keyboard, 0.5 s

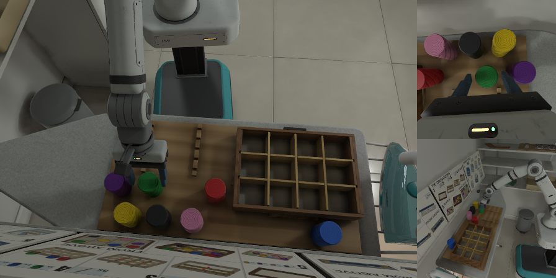R -170 687 186, -2 92 -38, -100 0 6, 69. Base. Camera 1649, -3 92 39, 100 3 0

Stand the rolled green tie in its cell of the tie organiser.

> f4 s1 x24
